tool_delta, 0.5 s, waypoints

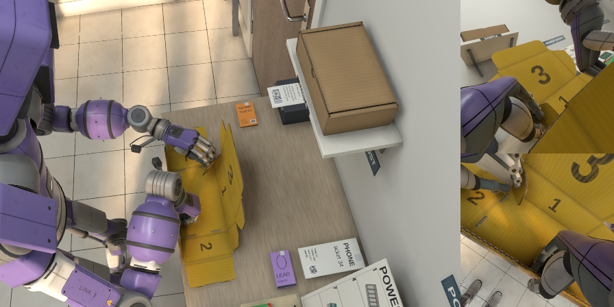R -170 1195 466, -45 89 -7, 87 46 15, 9, tips 15 33 123, 21 57 124, 4 58 122, -12 57 121. L -91 1169 616, 64 71 -30, -64 71 30, 10, tips 15 -34 125, 21 -58 125, 4 -60 125, -13 -60 122. Base. Camera 1214, -1 88 48, 100 2 0

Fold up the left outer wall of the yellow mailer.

R500498509503499499494t501507499i500500501m500504503r500500500 L507491510500491490501t500500500i500500501m500500500r500500500 B500500500
